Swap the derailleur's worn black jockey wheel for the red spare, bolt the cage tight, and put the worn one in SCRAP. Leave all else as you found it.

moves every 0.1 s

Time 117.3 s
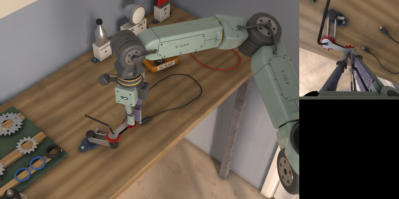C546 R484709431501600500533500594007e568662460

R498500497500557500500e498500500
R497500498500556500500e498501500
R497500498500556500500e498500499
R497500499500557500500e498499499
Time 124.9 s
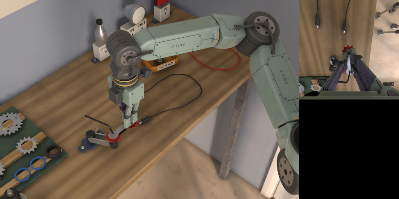C546 R482709430500600500574500432006e566660459

R502501498500451500508
R503501499500444500500
R503500499500443500500e497520507
R503500500499442500500
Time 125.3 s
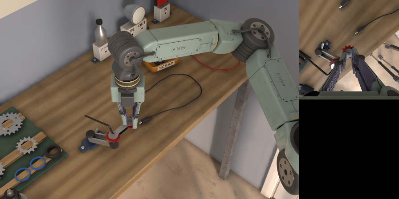C546 R483709430500600500599500511015e565667462

R503500501500443500500e499509503
R503500502500443500500e502501501
R503500502500443500500e501502501
R502500502500442500500e502501501
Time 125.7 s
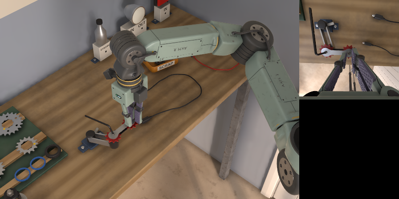C546 R484710431500600500557500582015e566670463

R501500503500442500500
R501500503500443500500e502498500
R500500503500442500500
R500499503500443500500e501496499
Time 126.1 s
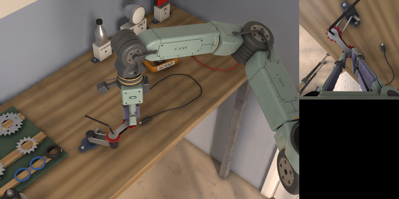C546 R484709432500600500474500597015e566671463

R498500503500443500500e500498499
R498500503500442500500e499499499
R498500502500442500500e499498499
R497500501500443500500
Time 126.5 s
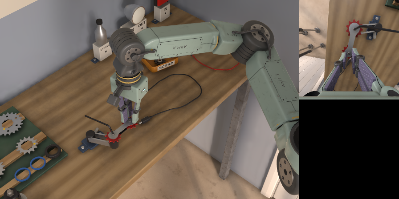C546 R483709433500600500410500543015e566670463

R497500501500443500500e497499499
R497501501500442500500
R497499500500443500500e498498499
R497500499500443500500e498496498
